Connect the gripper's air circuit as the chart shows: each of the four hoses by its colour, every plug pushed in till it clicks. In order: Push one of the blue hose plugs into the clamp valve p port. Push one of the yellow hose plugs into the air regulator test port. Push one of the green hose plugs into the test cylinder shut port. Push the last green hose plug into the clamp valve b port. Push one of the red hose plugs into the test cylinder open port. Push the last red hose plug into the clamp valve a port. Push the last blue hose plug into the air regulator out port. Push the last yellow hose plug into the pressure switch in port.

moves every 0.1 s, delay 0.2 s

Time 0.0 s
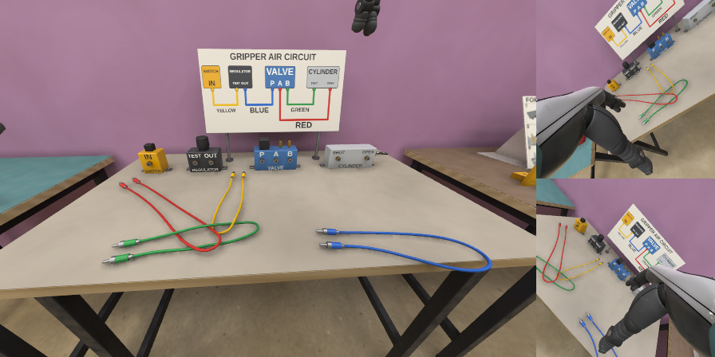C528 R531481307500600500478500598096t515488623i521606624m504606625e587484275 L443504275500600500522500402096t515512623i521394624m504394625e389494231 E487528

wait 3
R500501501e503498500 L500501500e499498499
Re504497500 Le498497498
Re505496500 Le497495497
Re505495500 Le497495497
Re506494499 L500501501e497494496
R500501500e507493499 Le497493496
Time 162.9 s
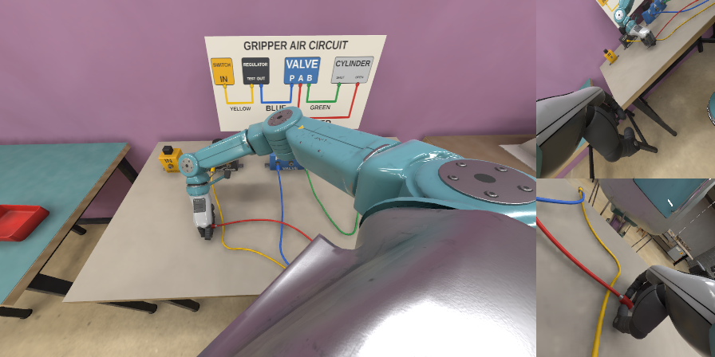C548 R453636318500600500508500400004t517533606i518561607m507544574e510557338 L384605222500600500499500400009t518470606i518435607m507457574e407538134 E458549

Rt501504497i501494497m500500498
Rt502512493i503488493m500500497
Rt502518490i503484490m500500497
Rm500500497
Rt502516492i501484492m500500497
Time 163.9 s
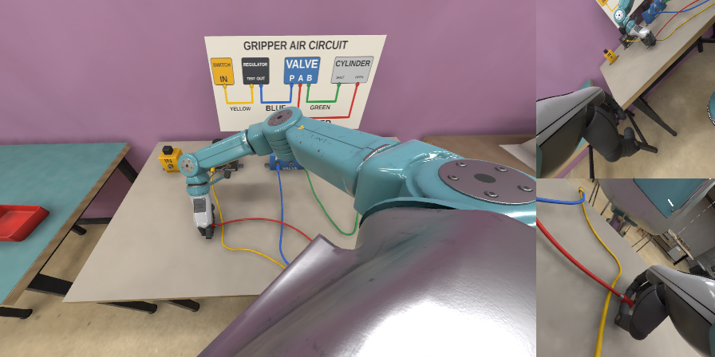C548 R453636318500600500509500400000t517536605i519558607m507544568e510557338 L384605222500600500499500400009t518470606i518435607m507457574e407538134 E458549

R504475502500503500500e511481510
R512468505500508500500e524477516
R520472509500513500500m500501498e535480518
R525482511500516500500e542486516
R528493512499518500500e544491513
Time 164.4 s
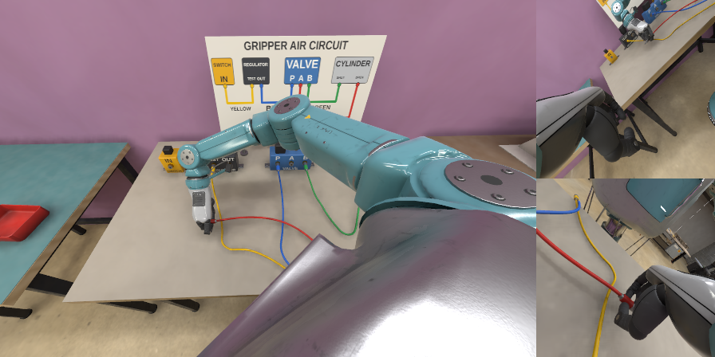C548 R455627320500600500503500400000t518536605i518558607m507544564e515551342 L384605222501600500499500400009t518470606i518435607m507457574e407538134 E458549

R529498513499519500500e544493510
R529500513499520500500
R529500512499519500500
R529500512500519500500
R529501513500519500500
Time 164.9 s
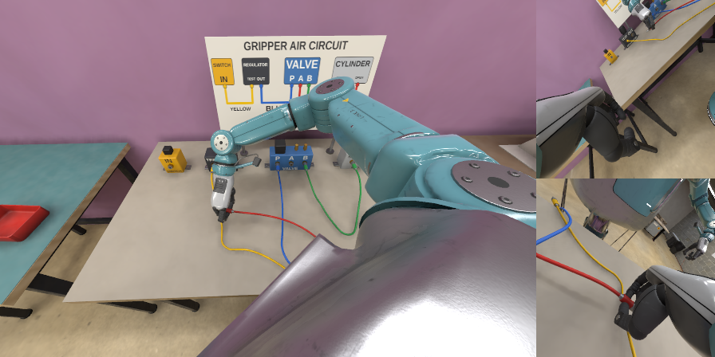C548 R471623327500600500467500406000t518536605i518558607m507545563e542545349 L384605222501600500499500400009t518470606i518435607m507457574e407538134 E458549

R529500513500519500500
R529501513500519500500e540494494
R529500513500519500500e538493492
R529500512499519500500e537494490
R529500512499519500500
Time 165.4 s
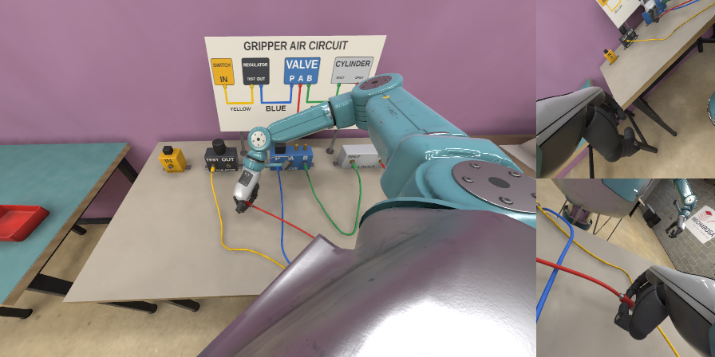C548 R486623333499600500437500422000t518536605i518558607m507545563e564543346 L384605222501600500499500400009t518470606i518435607m507457574e407538134 E458549

R529501513500519500500
R529501513500519499500
R529501512500519499500
R529500512500519500500
R529500513500519500500t502516491i504483489
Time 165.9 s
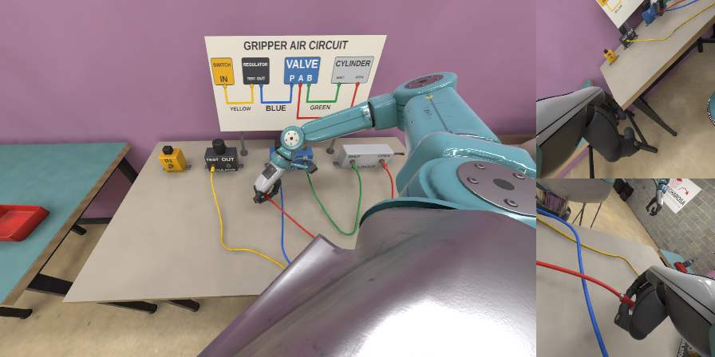C548 R501623340500600500414500449000t518536605i518558607m507545563e583541338 L384605222501600500499500400009t518470606i518435607m507457574e407538134 E458549

R529501514500519500500
R529502514500519500500
R528503517500518500500
R526505522500517500500
R519508524500513499500
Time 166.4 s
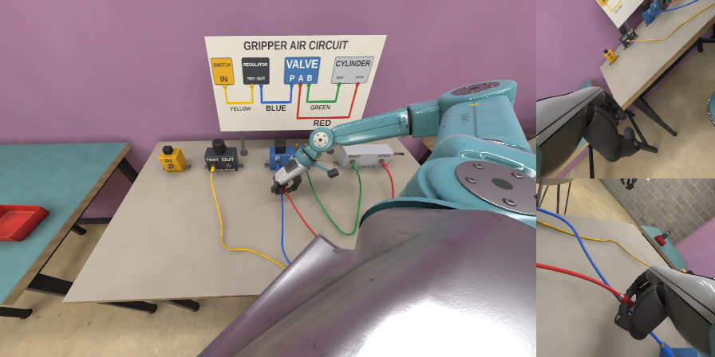C548 R516623347499600500402499482000t518536605i518558607m507545563e597540327 L384605222501600500499500400009t518470606i518435607m507457574e407538134 E458549

R509509522500507499500
R502507516
R500504508
hold
hold
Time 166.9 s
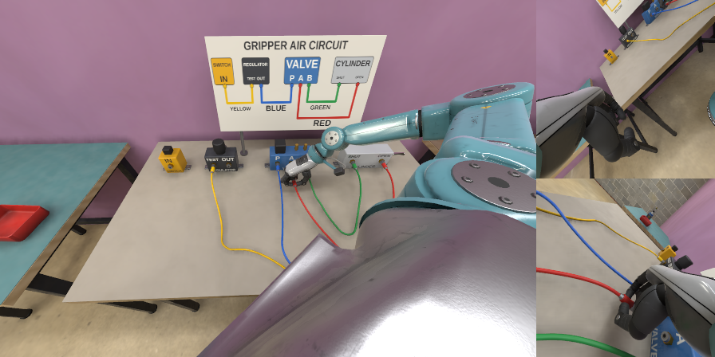C548 R523627357500600500400500497000t518536605i518558607m507545563e597540328 L384605222501600500499500400009t518470606i518435607m507457574e407538134 E458549

hold
hold
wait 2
R500500509500499500500
R499500519499498500500
R499501526498498500500
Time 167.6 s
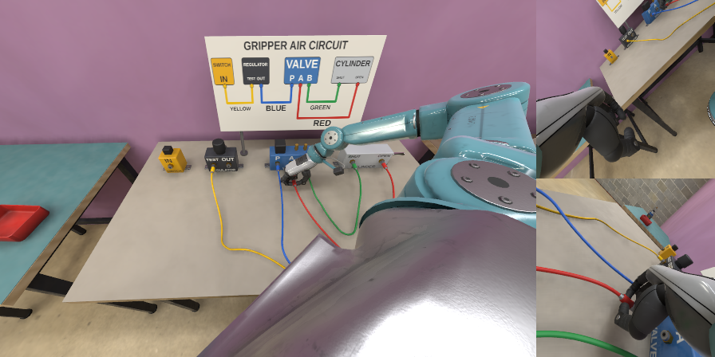C548 R523627359500600500400500496000t518536605i518558607m507545563e596540328 L384605222500600500499500400009t518470606i518435607m507457574e407538134 E458549

R499501527498498500500
R499500524499498500500
R499500519t503515492
R499500514
R500500510500500500500
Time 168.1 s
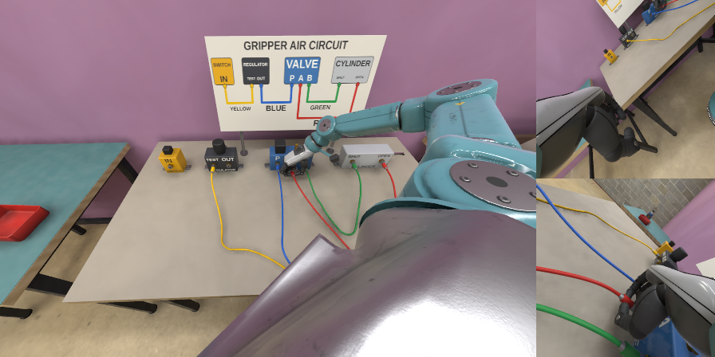C548 R522627371500600497400500493000t518536605i518558607m507545563e589542334 L384605222500600500499500400009t518470606i518435607m507457574e407538134 E458549

R500500509
R500500508
R500499508
hold
hold
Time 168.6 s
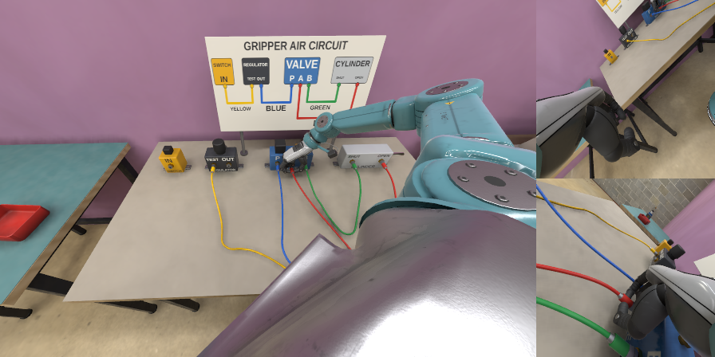C548 R522627374500600497400500492000t520536605i519557607m507545563e586542337 L384605222501600500499500400009t518470606i518435607m507457574e407538135 E458549

R501500502
R501500497
R500500492
R500500490
R500499492
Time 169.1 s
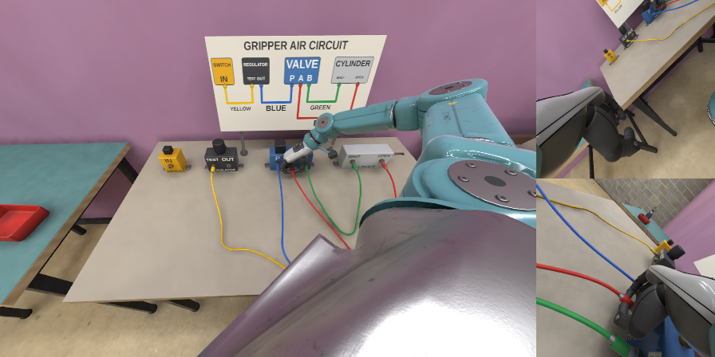C548 R522627372500600498400500493000t519536605i519558607m507545563e588542335 L384605222501600500499500400009t518470606i518435607m507457574e407538134 E458549

hold
hold
hold
hold
hold
hold
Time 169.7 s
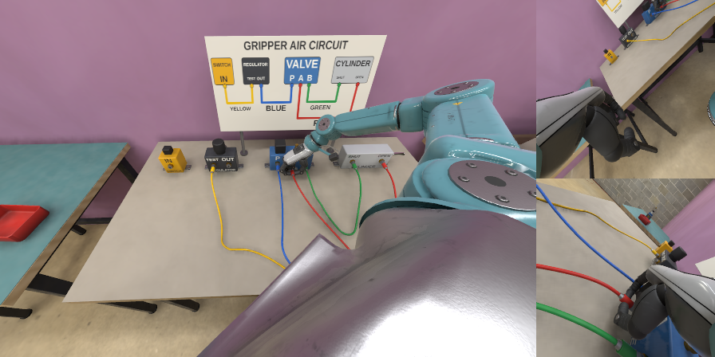C548 R522627370500600497400500493000t519536605i519558607m507545563e589542334 L384605222501600500499500400009t518470606i518435607m507457574e407538134 E458549

hold
R500502503500498500500
R499503506500496500500e491499507
R499502507
R499500509500499500500
R500500508
R499500507
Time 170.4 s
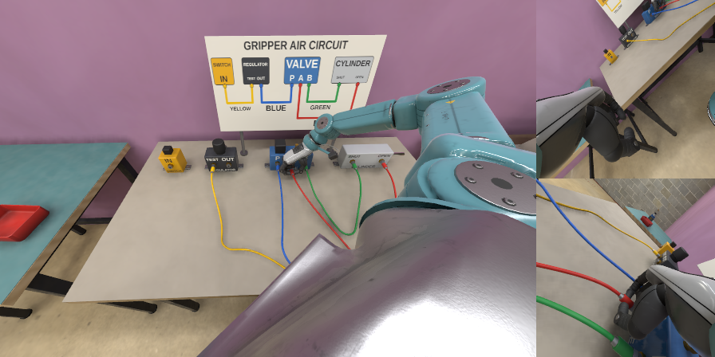C548 R522628372500600497401500489000t519536605i519558607m507545563e586541336 L384605222501600500499500400009t518470606i518435607m507457574e407538134 E458549

R500500507
R500500507t500515492i504483488
hold
hold
R500499501
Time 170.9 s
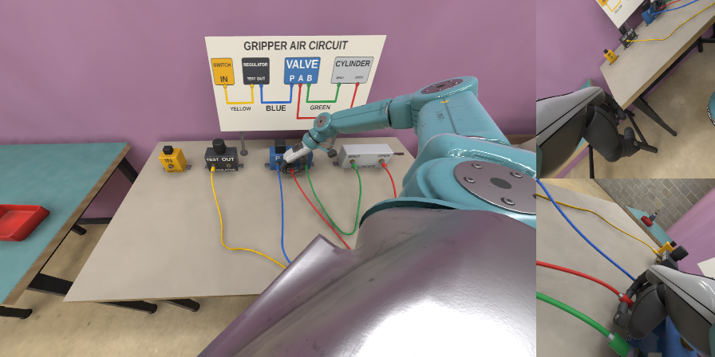C548 R522628374500600497401500488000t520536605i519557607m507545563e585542337 L384605222500600500499500400009t518470606i518435607m507457574e407538134 E458549

R500499496
R500499492
R500500489
hold
R500500497
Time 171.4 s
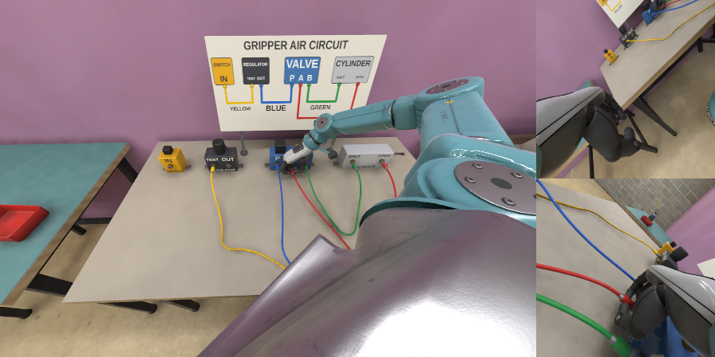C548 R522628371500600497401500489000t518536605i519557606m507545563e587541335 L384605222501600500499500400009t518470606i518435607m507457574e407538134 E458549

hold
hold
hold
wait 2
R501499502501502500500
R502497503503505500500
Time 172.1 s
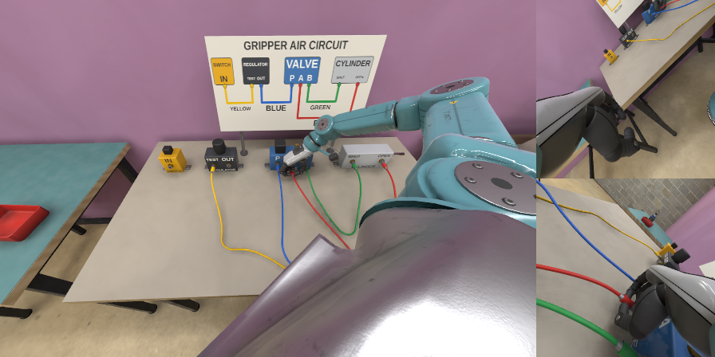C548 R522628370500600497401500489000t518536605i519557606m507545563e588541335 L384605222501600500499500400009t518470606i518435607m507457574e407538134 E458549

R503496504504505500500
R502497505503504500500
R501499507
R499500508501501500500
R499500507
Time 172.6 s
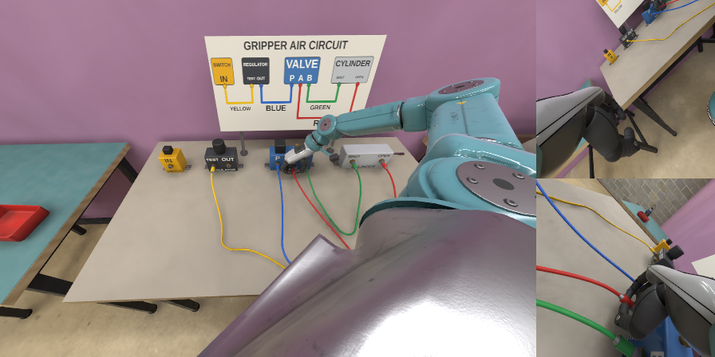C548 R523627373500600502400500496000t518536605i519557606m507545563e590541334 L384605222500600500499500400009t518470606i518435607m507457574e407538134 E458549

R500499507
R500499505
hold
hold
hold
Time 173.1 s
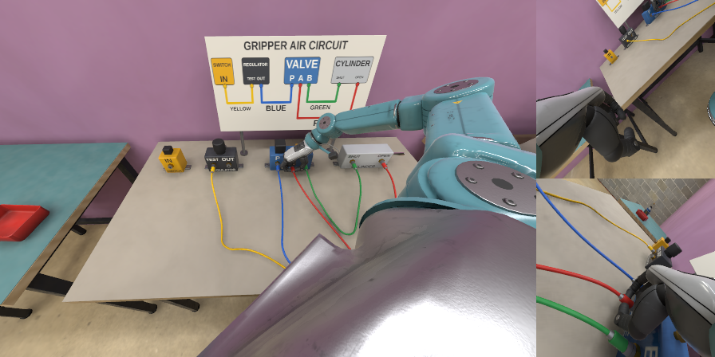C548 R523627375500600502400500496000t518536605i519557606m507545563e589541335 L384605222501600500499500400009t518470606i518435607m507457574e407538134 E458549

R499500507501502501500
R499500510502503501500
R499500512504503500500
R499501511504503500500
R499500511
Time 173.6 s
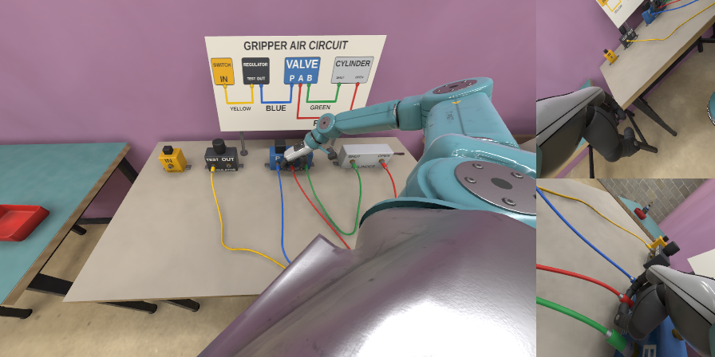C548 R523627376500600504400500498001t519536605i519557606m507545563e588541335 L384605222501600500499500400009t518470606i518435607m507457574e407538134 E458549

R500499512
R500499512
Rt500517490i503485491
hold
hold
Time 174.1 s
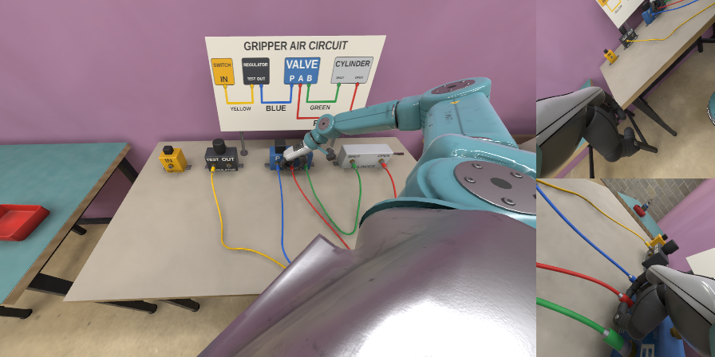C548 R522627378500600506400500499000t519536605i519557606m507545563e588541335 L384605222501600500499500400009t518470606i518435607m507457574e407538135 E458549

hold
R500500504
R499500500
R499500498
R498500497
R498500497
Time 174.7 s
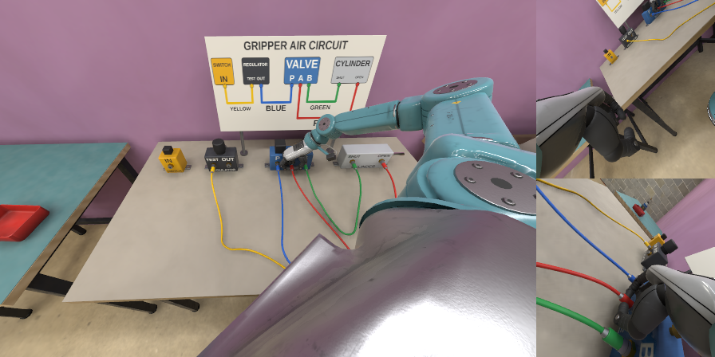C548 R522627377500600507400500500000t518536605i519557606m507545563e589541334 L384605222500600500499500400009t518470606i518435607m507457574e407538134 E458549

hold
hold
R500500500500500500500
hold
Rt503516491
hold
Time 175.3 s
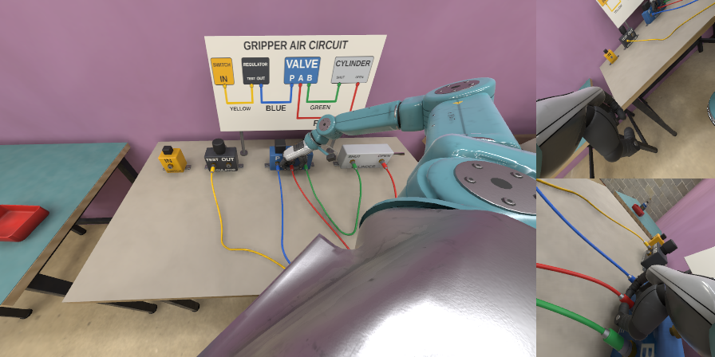C548 R522627377499600507400499501000t518536605i519557606m507545563e589541334 L384605222500600500499500400009t518470606i518435607m507457574e407538134 E458549

R500500500
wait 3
Rt502512494i502488494
Rt500504498i500496498
Rt500499500i501500500
Rt500499500i500501500
Rt500498500i500501500
Rt500497500i500502499
Rt500496501i500503499
Rt500496500i500503500
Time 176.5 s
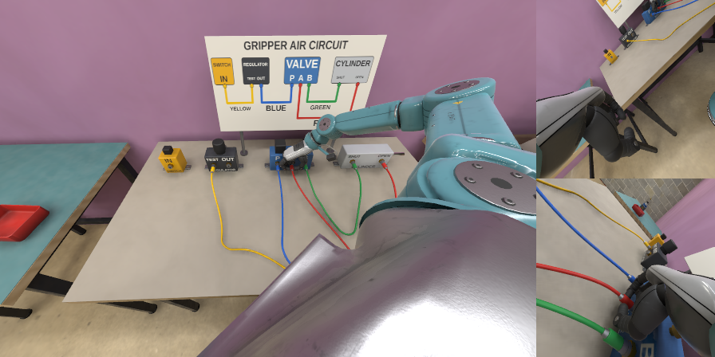C548 R522627377499600507400499501005t518533605i519560607m507545563e589541334 L384605222501600500499500400009t518470606i518435607m507457574e407538134 E458549

Rt500499500m500499502
Ri499502501m500499506
R500498499t499500501
R500491495m500500506
R499482489m500500505
